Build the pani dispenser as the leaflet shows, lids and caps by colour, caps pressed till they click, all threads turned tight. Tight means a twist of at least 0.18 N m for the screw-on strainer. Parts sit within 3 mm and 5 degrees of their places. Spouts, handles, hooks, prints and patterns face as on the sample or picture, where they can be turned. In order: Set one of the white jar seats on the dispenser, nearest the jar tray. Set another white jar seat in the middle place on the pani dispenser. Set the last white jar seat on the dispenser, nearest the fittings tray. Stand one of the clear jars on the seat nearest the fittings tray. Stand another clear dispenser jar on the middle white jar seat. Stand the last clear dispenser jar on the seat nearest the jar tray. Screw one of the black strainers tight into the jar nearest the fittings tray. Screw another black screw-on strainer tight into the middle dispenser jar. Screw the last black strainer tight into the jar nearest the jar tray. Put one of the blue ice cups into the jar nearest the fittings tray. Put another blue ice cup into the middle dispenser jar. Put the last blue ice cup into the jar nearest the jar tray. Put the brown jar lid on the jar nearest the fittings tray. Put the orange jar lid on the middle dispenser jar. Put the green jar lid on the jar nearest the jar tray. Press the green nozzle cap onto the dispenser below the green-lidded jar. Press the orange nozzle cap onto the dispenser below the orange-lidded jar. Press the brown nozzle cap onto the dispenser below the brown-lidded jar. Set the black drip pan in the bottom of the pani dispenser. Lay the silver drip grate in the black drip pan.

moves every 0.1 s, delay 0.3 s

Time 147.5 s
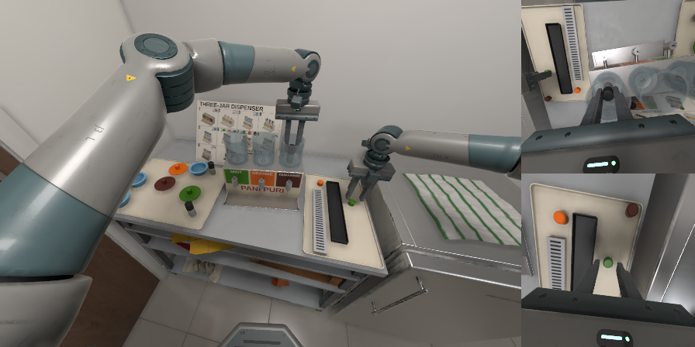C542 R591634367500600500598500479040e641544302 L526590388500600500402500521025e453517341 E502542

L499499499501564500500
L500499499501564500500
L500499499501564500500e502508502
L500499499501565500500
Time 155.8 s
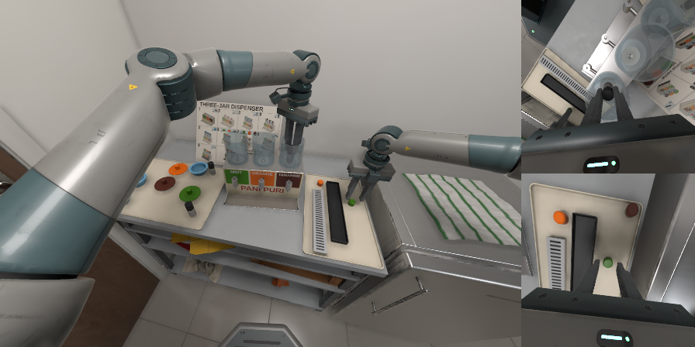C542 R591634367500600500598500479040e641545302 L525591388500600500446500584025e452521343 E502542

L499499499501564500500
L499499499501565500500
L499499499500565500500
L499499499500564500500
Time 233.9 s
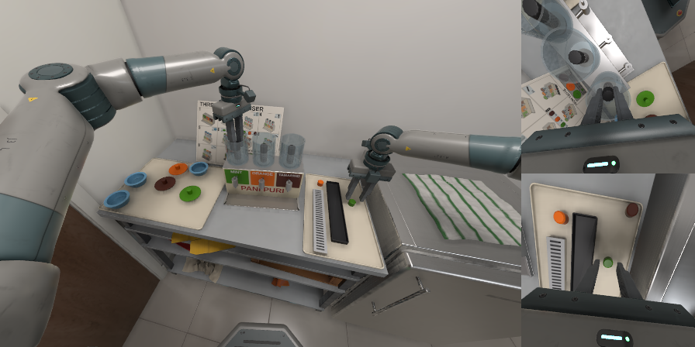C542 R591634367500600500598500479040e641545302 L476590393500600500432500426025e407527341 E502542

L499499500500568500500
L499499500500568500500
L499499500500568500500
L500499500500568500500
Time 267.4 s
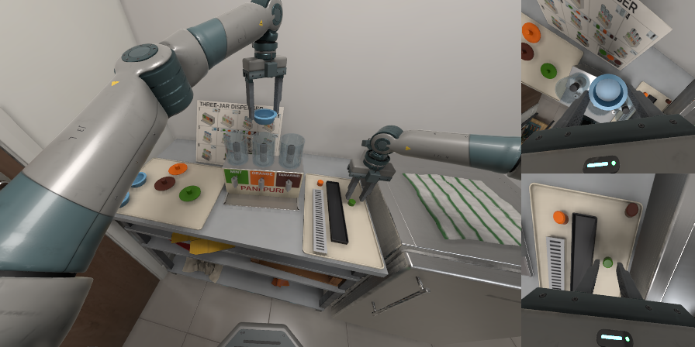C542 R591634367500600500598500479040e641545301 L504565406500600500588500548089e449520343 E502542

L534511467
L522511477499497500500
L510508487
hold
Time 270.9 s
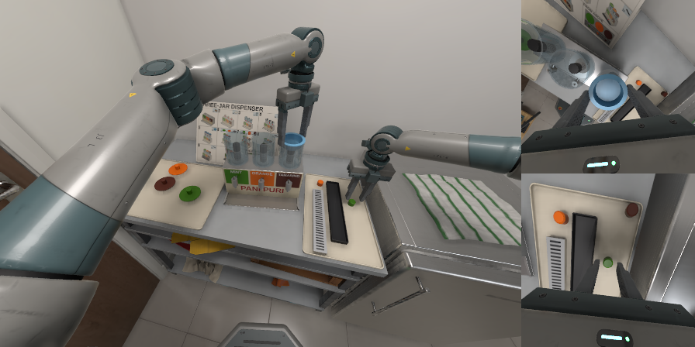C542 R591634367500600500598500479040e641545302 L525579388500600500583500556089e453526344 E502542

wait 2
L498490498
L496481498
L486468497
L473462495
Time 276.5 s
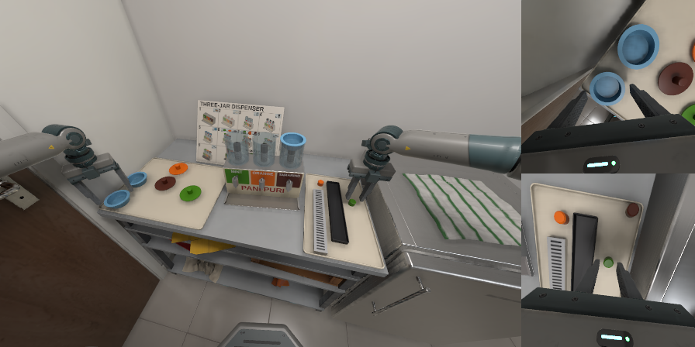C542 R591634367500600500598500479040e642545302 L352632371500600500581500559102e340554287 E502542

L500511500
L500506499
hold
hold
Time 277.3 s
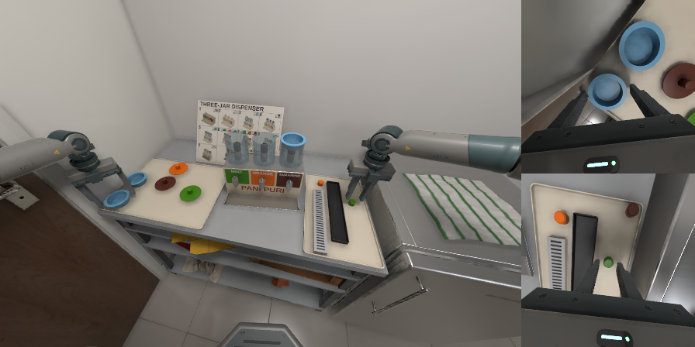C542 R591633367500600500598500479040e642545302 L352637371500600500581500559102e340555287 E502542

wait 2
L502491499
L505481499
L515467500500501500500e501488504
L528458501
L542456503
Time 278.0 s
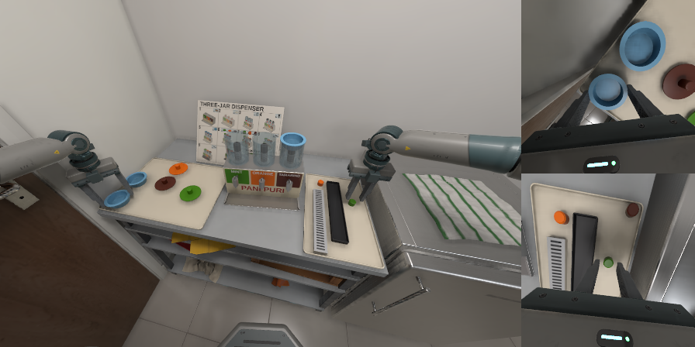C542 R591634367500600500598500479040e642545302 L352637371500600500581500559088e340555287 E502542

L552459505500501500500
L557462506
L559463507
L559463507e517484528
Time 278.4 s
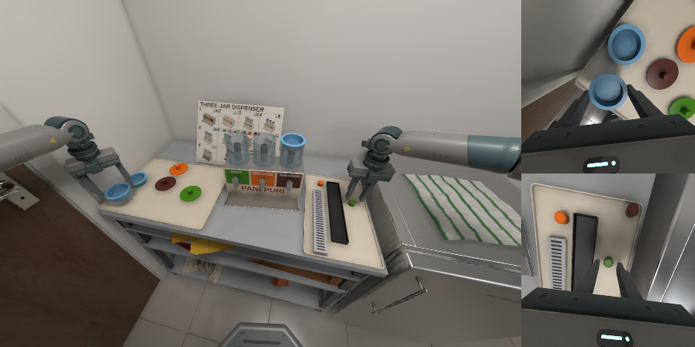C542 R591634367500600500598500479040e642545302 L360625372500600500581500559088e341551288 E502542

L559464506
L559463506
L558464507
L558464507500501499500
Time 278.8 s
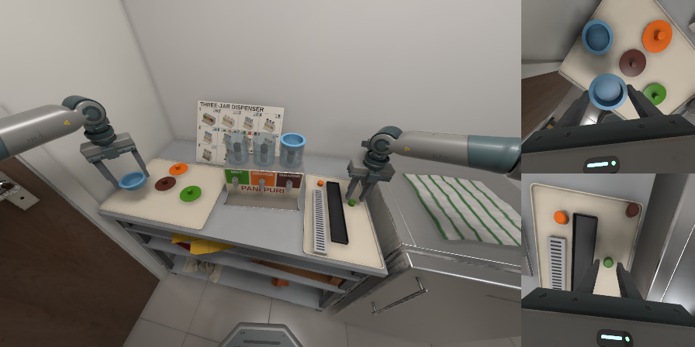C542 R591634367500600500598500479040e642545302 L380612374500600500581500558088e345547296 E502542

L558464507
L559464507
L559464507e535478534
L558464507500501500500e538475533
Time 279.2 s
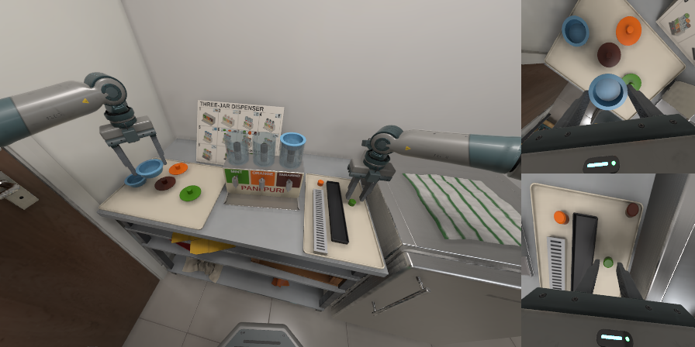C542 R591633367500600500598500479040e642545302 L400599377500600500582500558088e353541306 E502542

L558464507
L558464507
L558464507
L558464508
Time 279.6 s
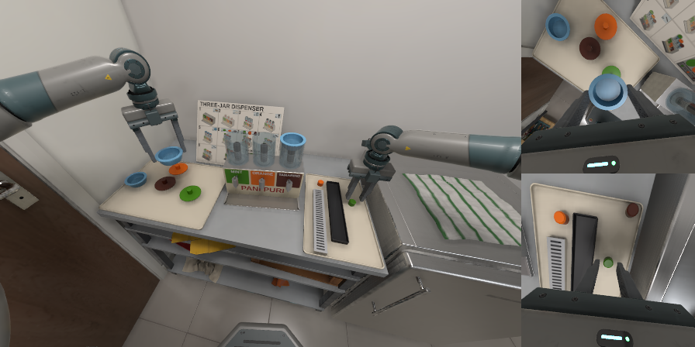C542 R591634367500600500598500479040e642545302 L421587380500600500582500557088e364533317 E502542

L558466507
L560469508
L562476508e555482523
L564485508e558485522
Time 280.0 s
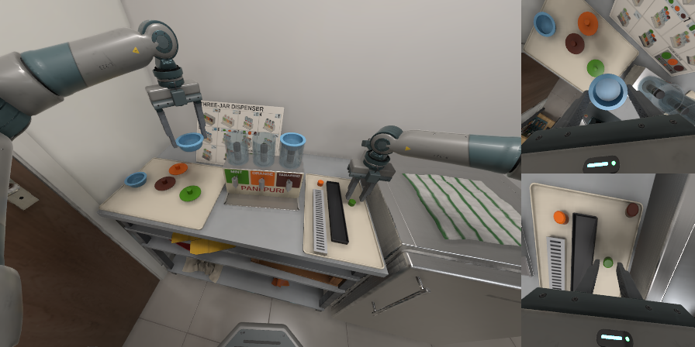C542 R591634367500600500598500479040e641545302 L441574382500600500582500557088e379525327 E502542

L566492509e559490520
L566498509e561495519
L566502509e562499517
L564506508e561501514
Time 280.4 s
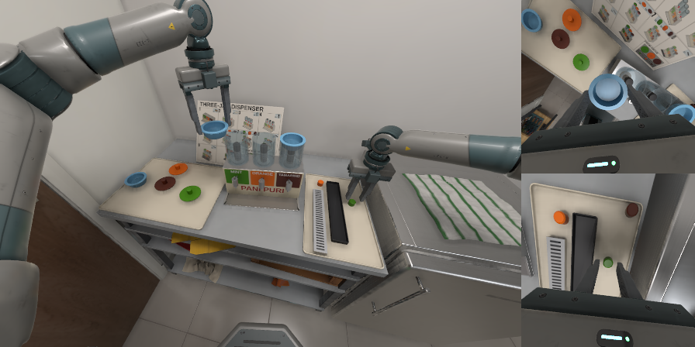C542 R591634367500600500598500479040e641545302 L463566386500600500582500557088e397518335 E502542

L560509508
L547511506501501499500
L531511504
L514508501
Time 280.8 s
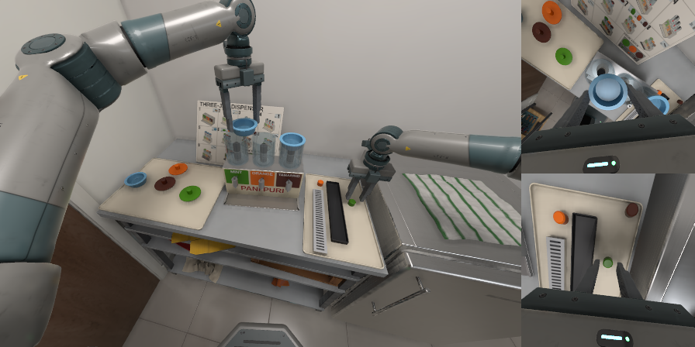C542 R591634367500600500598500479040e641545302 L487566389500600500582500557088e419517341 E502542

hold
L500500499500500500500
hold
L500499499500500500500
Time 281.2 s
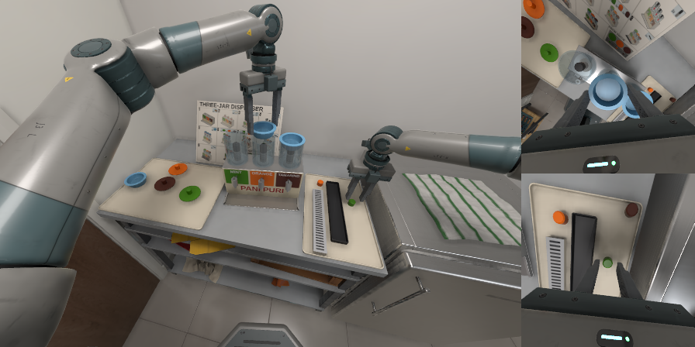C542 R591634367500600500598500479040e641545302 L500570391500600500583500556088e431519343 E502542

hold
hold
L497499498
L496499498
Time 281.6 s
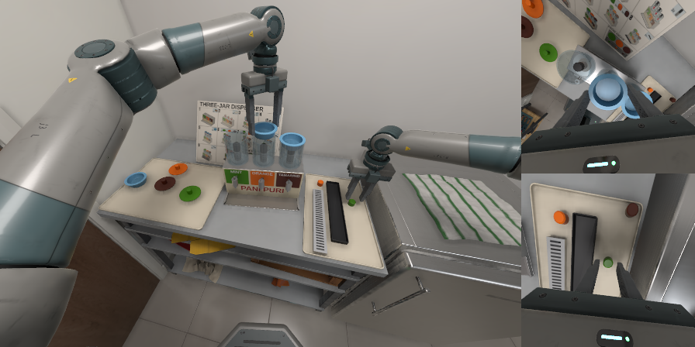C542 R591634367500600500598500479040e641545302 L501570391500600500583500556088e431519343 E502542

hold
hold
hold
hold
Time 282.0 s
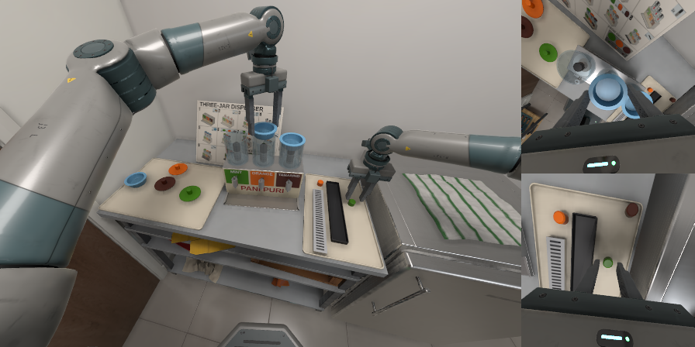C542 R591634367500600500598500479040e641545302 L500570391500600500583500556088e431519343 E502542

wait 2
L499501498
L500503498
L500506498
L500507499
L499509499
L498511499
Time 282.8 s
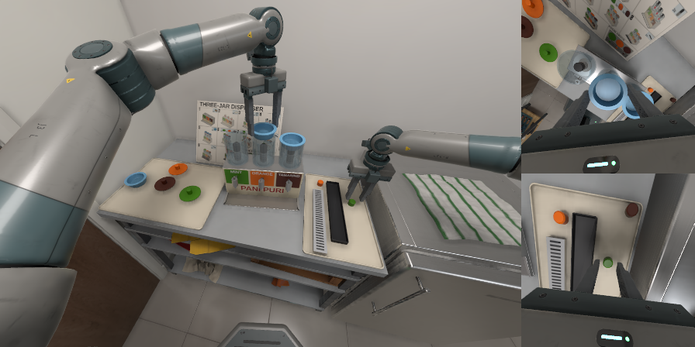C542 R591634367500600500598500479040e641545302 L500571391500600500583500556088e430519343 E502542

L498512498
L499512498
L499511499
L499510499
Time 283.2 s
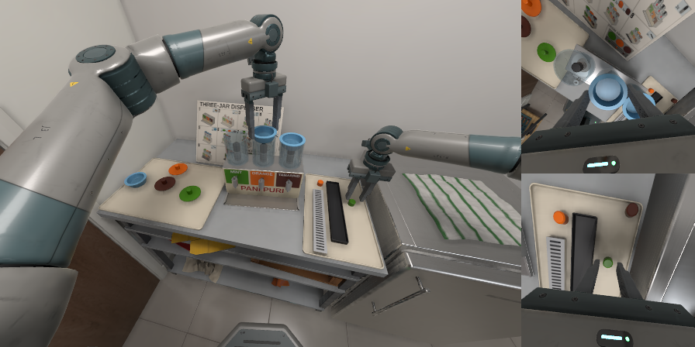C542 R591634367500600500598500479040e641545302 L500574391500600500583500556088e430521344 E502542

L499506499
hold
hold
hold
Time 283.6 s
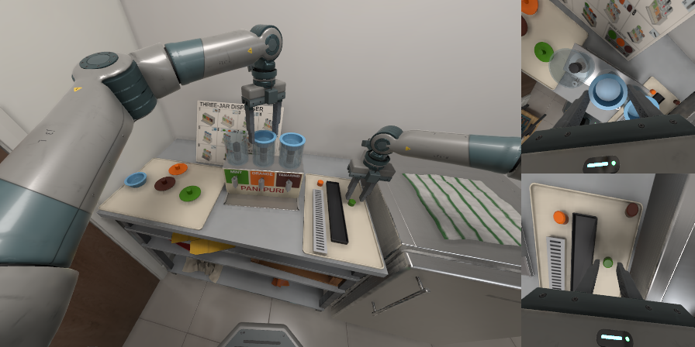C542 R591634367500600500598500479040e641545302 L500579391500600500583500556088e429523344 E502542

L499500498500500500514
hold
hold
L499499499
hold
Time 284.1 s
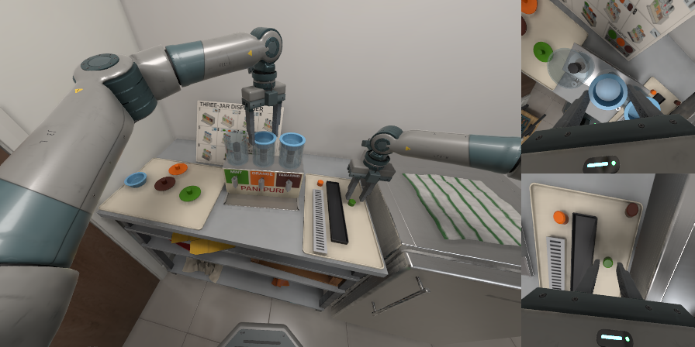C542 R591634367500600500598500479040e641545302 L500579391500600500583500556090e429524345 E502542

hold
L498491499
L494483500
L481474502501500501500
L466471505502500501500
L450477507503499502500
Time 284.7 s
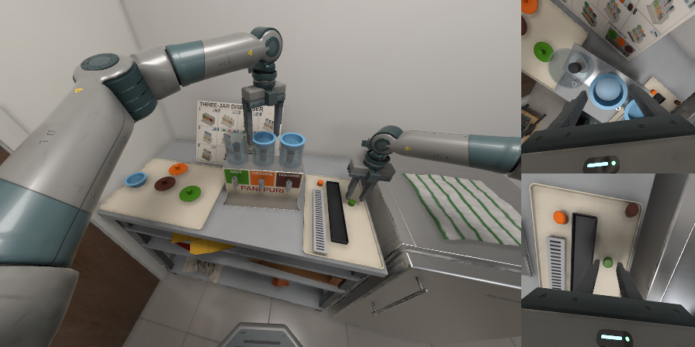C542 R591634367500600500598500479040e641545302 L500578391500600500583500556102e429524344 E502542

L439486508504499502500
L434495508504499503500
L433499507504500503500
L433501506503500503500
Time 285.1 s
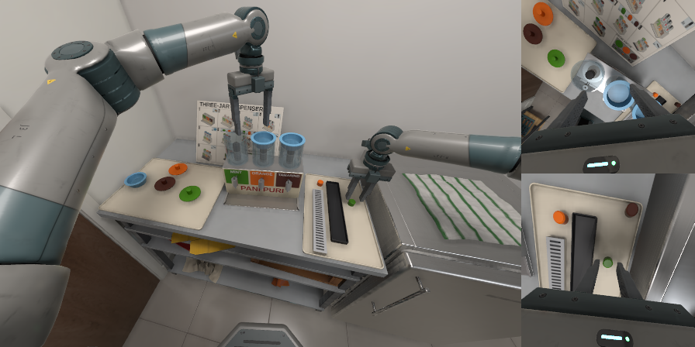C542 R591634367500600500598500479040e641545302 L488570393498600503582500557102e423519343 E502542

L433503505503500502500e455503486
L434510505503499502500
L436517504503499502500
L439525503503499502500
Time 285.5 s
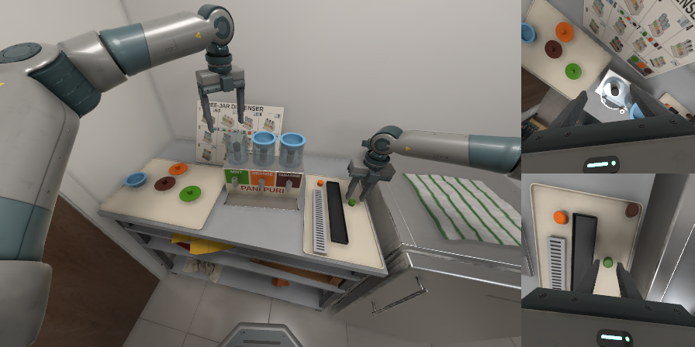C542 R591634367500600500598500479040e641545302 L465570396495600507582500557102e406519339 E502542

L441530503502499502500
L443533502502500502500
L443533502502500502500
L443533501502500502500
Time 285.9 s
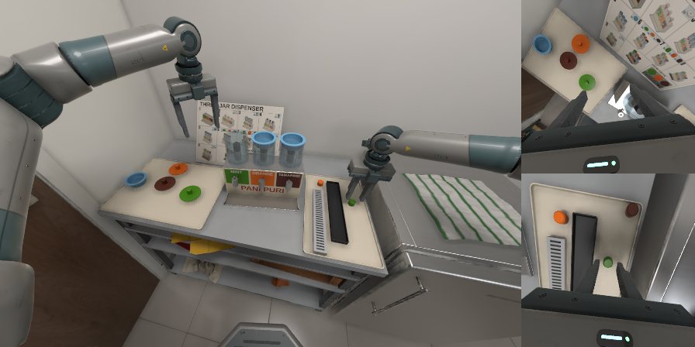C542 R591634367500600500598500479040e641545302 L443576398493599511582499557102e389523333 E502542

L443533501502499502500
L443533500502499502500e470518480
L443533501503499502500
L443532500
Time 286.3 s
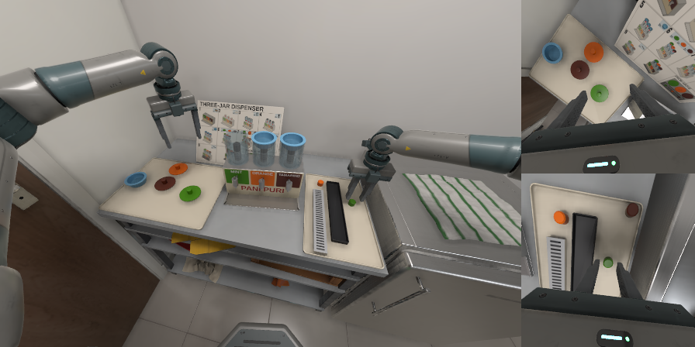C542 R591634367500600500598500479040e642545302 L423588399491599513582500558102e375530327 E502542

L443533500502500501500
L443532500502500502500
L443533500502500502500
L444532500502500502500
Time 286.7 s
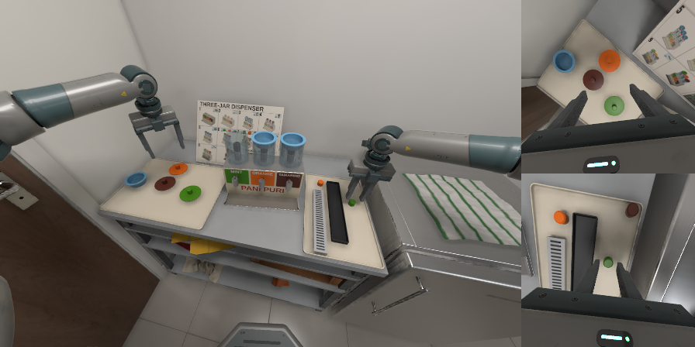C542 R591634367500600500598500479040e642545302 L403600400489598515581500558102e364537319 E502542

L443533499502500502500
L444533499503499502500
L444533499e488514486
L446533499502499501500e490513487
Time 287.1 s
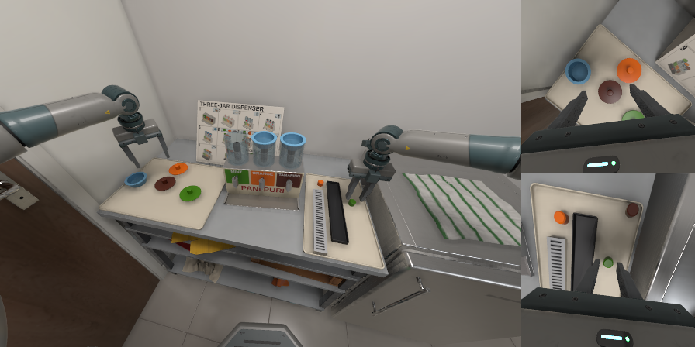C542 R591634367500600500598500479040e642545302 L383612400487598517581500558102e357544312 E502542

L450531499502500501500e493512492
L462528499
L475520499
L488511499501500501500
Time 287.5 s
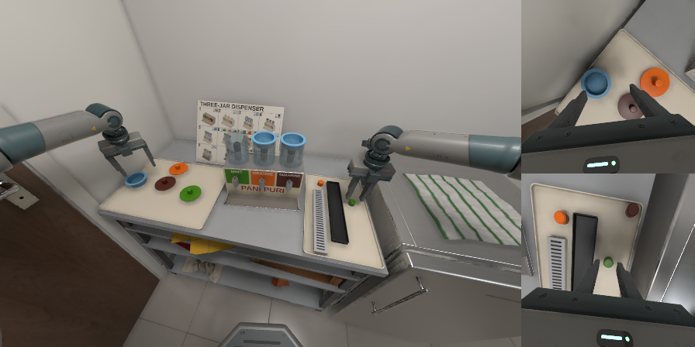C542 R591634367500600500598500479040e642545302 L363624401486597519581500559102e351549306 E502542

hold
hold
L501499499
hold
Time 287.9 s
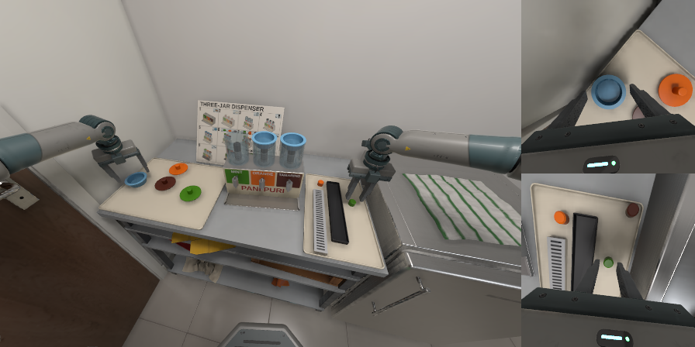C542 R591634367500600500598500479040e642545302 L355632401486597521581500559102e350552303 E502542

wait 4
L501498499
L502498499
hold
L502498499
hold
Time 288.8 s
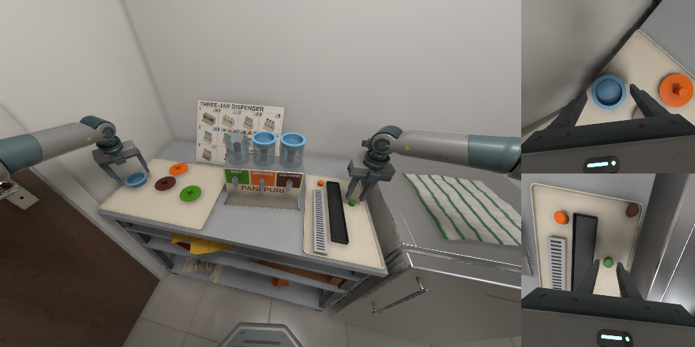C542 R591634367500600500598500479040e642545302 L355632401485597521581500559102e350552303 E502542

hold
hold
L501505499
L501511499
L500515498
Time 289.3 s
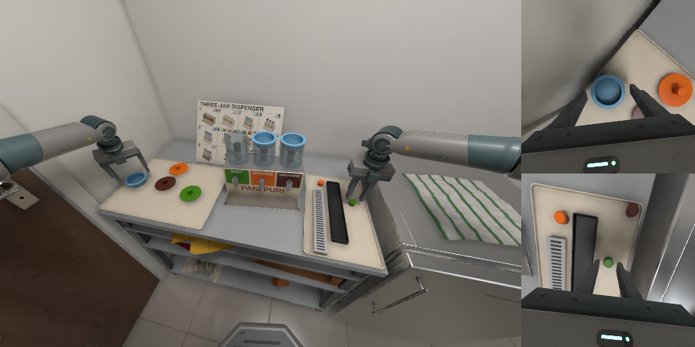C542 R591634367500600500598500479040e642545302 L355632401485597521581500559102e350552303 E502542

L500514499
L500509499
hold
hold
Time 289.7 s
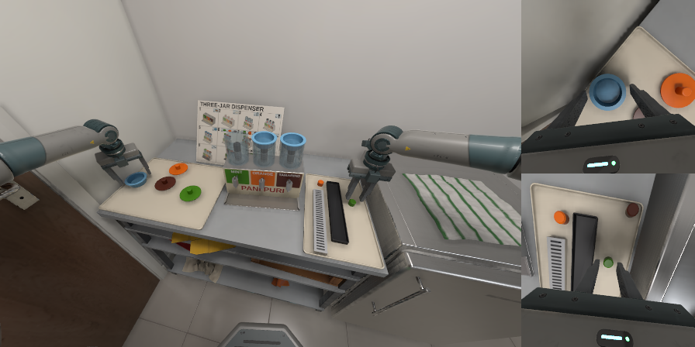C542 R591634367500600500598500479040e642545302 L355636400485597521581500559102e350554304 E502542

L500499498500500500484
hold
hold
hold
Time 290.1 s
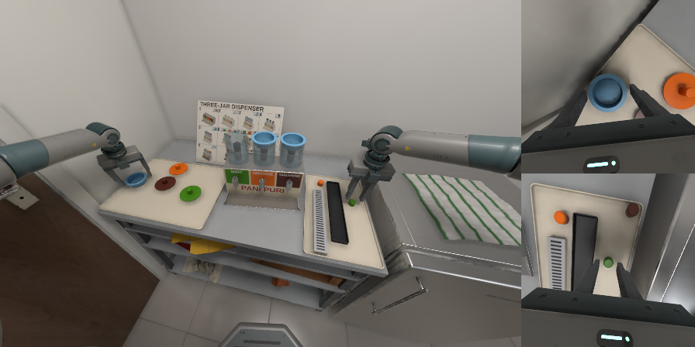C542 R591634367500600500598500479040e642545302 L355637401485597521581500559102e350555304 E502542

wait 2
L503490499
L508481499
L521468499
L535460498
L549457497
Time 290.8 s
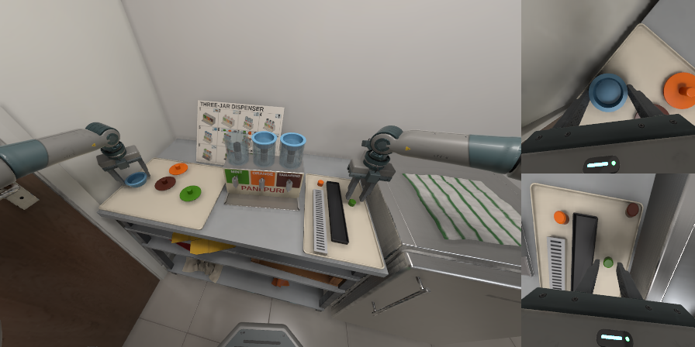C542 R591634367500600500598500479040e642545302 L355637400485597521581500559089e350555304 E502542

L556458496
L558460496
L559461496500501500500e516481519
L559461497e518480520
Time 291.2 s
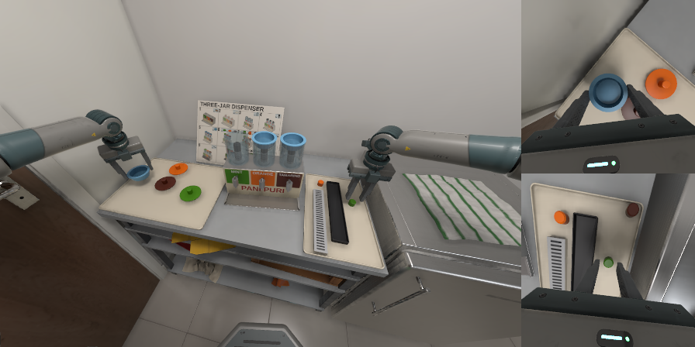C542 R591634367500600500598500479040e642545302 L366625400485597521581500559089e351550305 E502542

L559461496e520480521
L559461496e523481523
L559461496e526479524
L559461496
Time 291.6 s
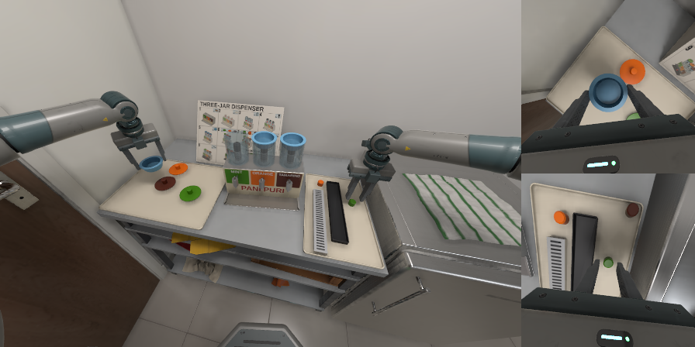C542 R591634367500600500598500479040e642545302 L386611399485596522581500558089e355543310 E502542

L558461496499501500500
L559461496
L559462496
L559462496
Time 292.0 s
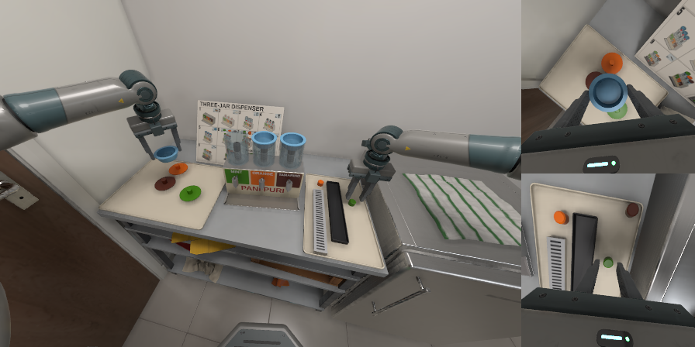C542 R591634367500600500598500479040e642545302 L407598398485596521581500558089e363536317 E502542

L558462496
L558461496500501500500
L559462496
L561468496e547477518
